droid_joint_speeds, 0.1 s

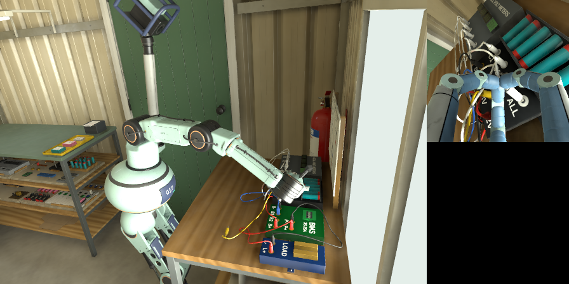R joints 18 74 39 60 90 37, 652 8 79, 2 88 -47, 33 -45 -83, 0, tips 0 -5 134, 9 5 133, -6 3 135. Torso joints 299. Base. Camera 714 -1020 711, -33 86 -39, 94 32 -9

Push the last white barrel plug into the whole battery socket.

[-0.01, -0.01, 0.08, 0.00, -0.04, -0.06, 1.00, 0.000, 0.000, 0.000, 0.000, 0.000, 0.000, 0.000, 0.000, 0.000, 0.000, 0.000, 0.000, 0.00]
